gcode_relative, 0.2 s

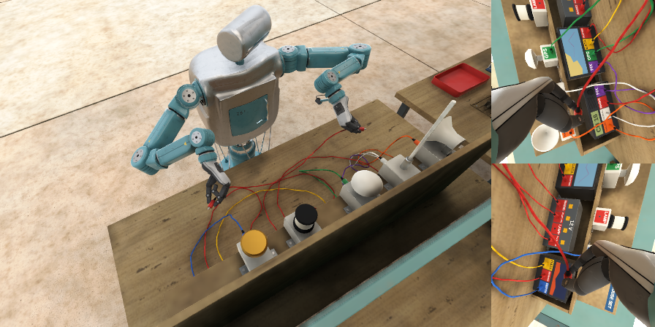R 516 -337 213, 45 -65 -62, 82 57 -1, 3, tips 16 34 124, 17 58 125, 6 45 63. L 519 290 232, 48 63 -61, -80 60 0, 3, tips 16 -34 124, 17 -58 126, 7 -45 63. Base. Camera 949 -375 995, -54 22 -81, 47 88 -7

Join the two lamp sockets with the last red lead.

T1 G91 G1 X5.3 Y20.2 Z0.1 A-0.1 B0.0 C4.5 S0.4
T2 G91 G1 X-2.8 Y-45.5 Z4.7 A0.1 B0.0 C-4.8 S0.0
